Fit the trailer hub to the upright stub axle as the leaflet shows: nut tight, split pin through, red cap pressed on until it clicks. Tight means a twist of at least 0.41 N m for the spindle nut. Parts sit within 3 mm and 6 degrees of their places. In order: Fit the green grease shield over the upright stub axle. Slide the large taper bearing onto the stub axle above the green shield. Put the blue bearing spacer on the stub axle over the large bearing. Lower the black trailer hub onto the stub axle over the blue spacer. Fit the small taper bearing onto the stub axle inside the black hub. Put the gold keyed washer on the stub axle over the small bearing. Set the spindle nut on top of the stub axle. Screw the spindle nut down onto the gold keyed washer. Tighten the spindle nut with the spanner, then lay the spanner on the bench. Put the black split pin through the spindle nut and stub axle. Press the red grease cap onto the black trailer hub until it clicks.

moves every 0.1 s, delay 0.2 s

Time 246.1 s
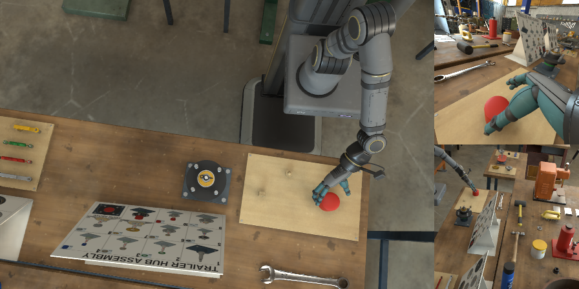C577 R587777278515580442403500476081t513489603i520590604m505589605e589691371

R501513496t500504501i500499500m501500500
R501516495t500507501i500498500m500497500
R501517496t500502500i500499500m500499500
R500515497i500500501
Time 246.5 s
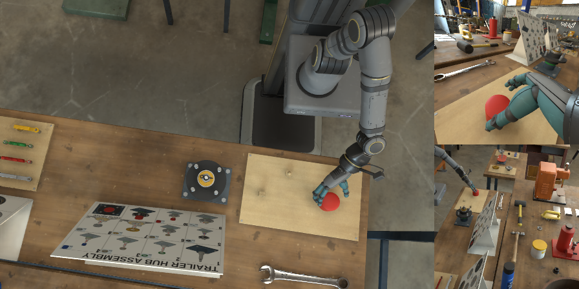C577 R588779277515580442403500476076t513494604i520583605m505583605e589691369

R500512498i500501500
R500509499
R500507499
R499505500
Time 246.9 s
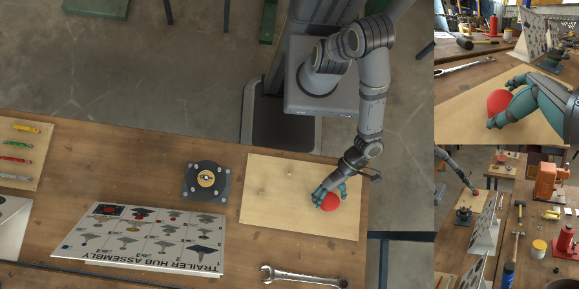C577 R588784276515580442403500476073t513497605i520583606m505582605e589693364

hold
R499501500
hold
Rt500503500i500497500m500497500
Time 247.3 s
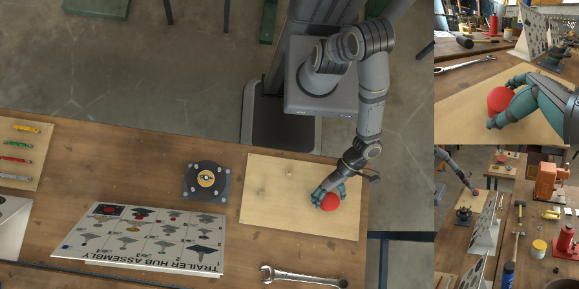C577 R588786276515580442403500476073t513496605i520582605m505582605e589693362

Rt500505500i500495500m500495500
Ri500495500m500495500
Rt500505500i500495500m500495500
Rt500505500i500495500m500495500
Rt500505500i500495500m500495500
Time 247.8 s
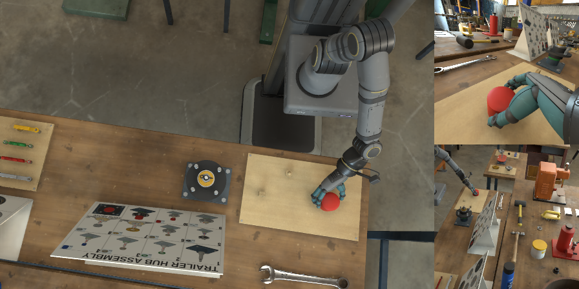C577 R588786276515580442403500476065t513501605i520578605m505578605e589693362

Rt500504500i500495500m500495500
Rt500504500i500495500m500495500
Rt500505500i500498500m500498500
Rt501518499i499492500m500493499
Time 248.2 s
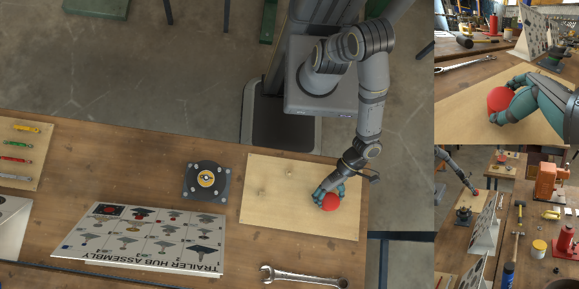C577 R588786276515580442403500476054t513505605i520571605m505572605e589693362

Rt502530495i499487499m500487497
Rt502534493i499484498m500485496
Rt502534492i499482497m500483496
hold
Rm499483496
hold
